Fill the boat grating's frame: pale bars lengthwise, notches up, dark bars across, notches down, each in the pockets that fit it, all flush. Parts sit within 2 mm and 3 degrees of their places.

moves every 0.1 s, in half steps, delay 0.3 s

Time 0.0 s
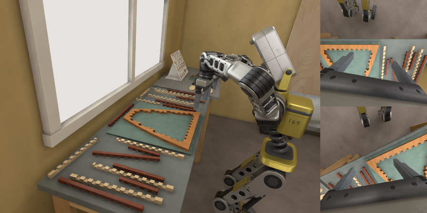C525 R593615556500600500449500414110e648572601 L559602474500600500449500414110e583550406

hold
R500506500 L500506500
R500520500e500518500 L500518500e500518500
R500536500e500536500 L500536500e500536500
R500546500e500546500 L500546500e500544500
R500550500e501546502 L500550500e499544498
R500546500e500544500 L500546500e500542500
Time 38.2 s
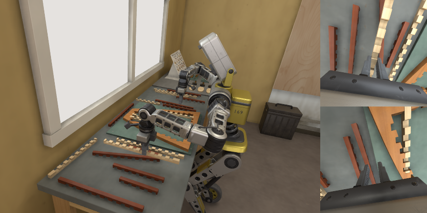C525 R551657598500600499470499405025e588602658 L497656444501600506531494595015e563613414

R494498610 L524502604508500498500
R498500610503500501500 L525500606508500498500
R505500609 L525500606508500498500e460472522
R512500610 L526500603508500498500e458466523
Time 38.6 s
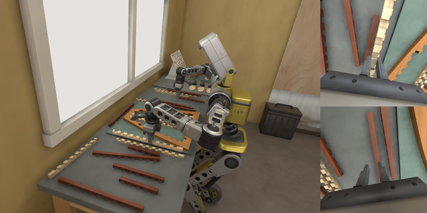C525 R549657622500600499470499405025e606605664 L503656467502599511530489595015e558611415

R516502610 L526498603509500500500
R517504607 L524500604508502498500
R516506597 L524502604508502498500
R516508583 L524502602509500500500
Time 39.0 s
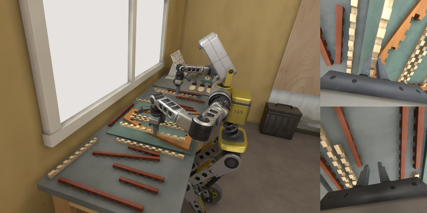C525 R551657647500600499470499405025e619608665 L509656489503599516530484594015e549605420

R511510559 L523506591509500500500
R505512538 L517512576506500499500e457476548
R502510517 L510518553e468484536
L505518529503500501500
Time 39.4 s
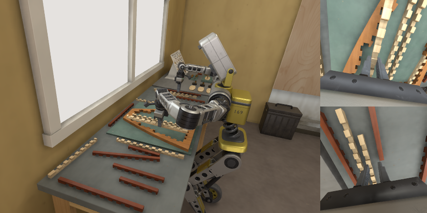C525 R555658666500600499470499405025e626610665 L515656511504598521531479593015e537599430

L502512513
hold
hold
hold
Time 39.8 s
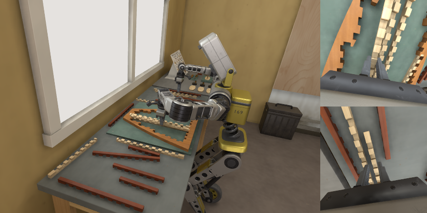C525 R555660670500600500470500405025e627610665 L517660521504597524530476592015e530596438

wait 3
R500502500 L502508499
R500506500 L501514497
R500510500 L505512497
R498514501 L506506499501500497500
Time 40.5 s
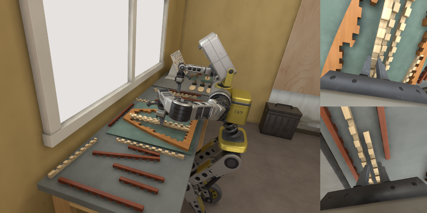C525 R555660670500600500470500405025e627610665 L517660521504597524531476592015e530596438

R498518501 L506506499500500496500
R500520500 L504508498498500496500
R500520500 L501506497498500496500
R500520500 L498506496
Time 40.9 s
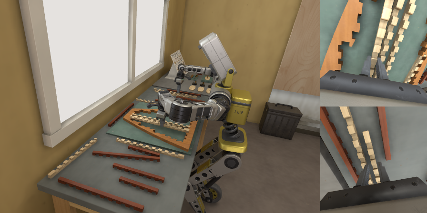C525 R555662670500600500470500405025e627611665 L518662521506597524530476592015e530597438

R500518500 L496504493497500499500
R500518500 L496504491494500501500
R500516500 L497506495485500505500
R500512500 L498508496473500509500
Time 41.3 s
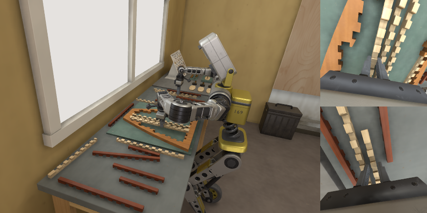C525 R555667670500600500470500405025e627611665 L518664520507597523530476592015e530598438

R500508500 L500512500469500509500
R500504500 L500514500472500507500
R500502500 L501514502485500505500
L501512502495500503500
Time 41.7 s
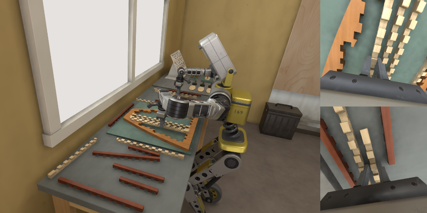C525 R555670670500600500470500405025e627612665 L518665520503599510530489595015e527596443

hold
hold
hold
R499500498500500500475 L500500500500500500510
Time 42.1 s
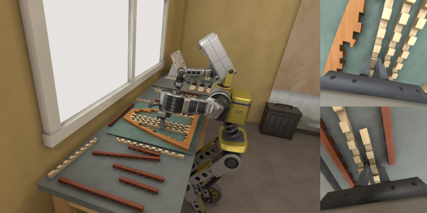C525 R555670670500600500470500405025e627612665 L518667520500600500530500595015e522593451

hold
hold
hold
R500488500 L500488500
R500464500 L500468500
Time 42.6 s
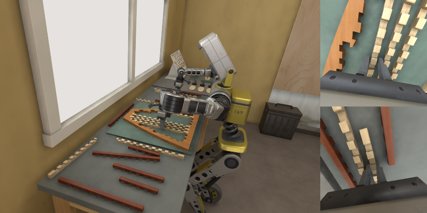C525 R555670670500600500470500405015e627612665 L518667520500600500530500595025e522593451

R500446487 L494454483e518482478
R499438462498500501500 L481452453e533488455
R497446435496500500500 L471466427e545502433
R495466409494500501500 L466484412
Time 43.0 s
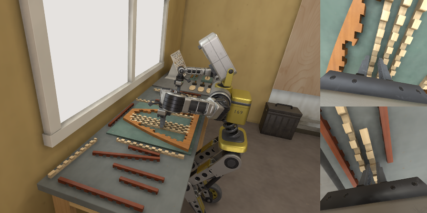C525 R555665669500600500470500405016e627611665 L518663520500600500530500595025e523592450

R495486395494500501500 L463496407
R495494391494500501500 L461500403
R495498391491500500500e470488499 L461500403
R495500391491500500500 L464502404
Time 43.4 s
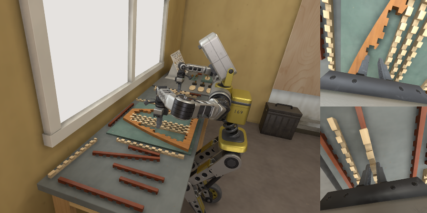C525 R554656654499600497470497405016e626610665 L511657504500600500530500595025e532593437

R495500391492500502500 L465504410
R495500391492500502500 L468508422
R495500391491500500500 L474512439
R495500391491500500500 L484514459
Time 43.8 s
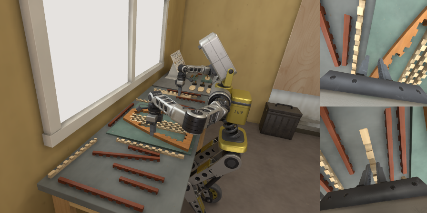C525 R552655627498600491469491405016e617607665 L502657481500600500530499595025e545602423

R495500391492500502500e428482484 L491510478
R496498393492500502500e421478476
R496498393492500502500 L500502500
R495498391492500502500
